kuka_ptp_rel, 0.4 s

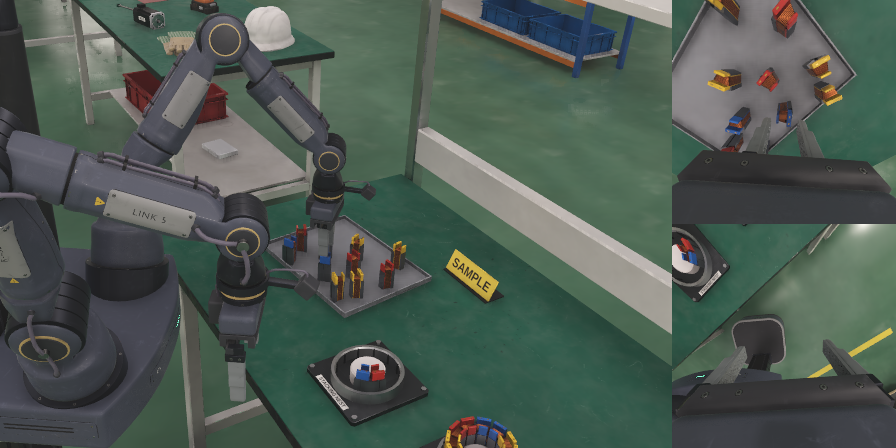R joints -11 2 -8 111 -21 70 11, 361 -261 266, 0 0 -100, 0 -100 0, 110. L joints 10 30 -9 103 -22 43 -13, 444 334 93, 0 0 -100, -20 -98 0, 37. Torso joints 529. Base. Camera 501 -1064 980, -2 86 -51, 100 5 4

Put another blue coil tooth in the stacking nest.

L: PTP_REL {A1 0.91, A2 3.06, A3 -0.42, A4 0.13, A5 -0.36, A6 -3.15, A7 0.16}
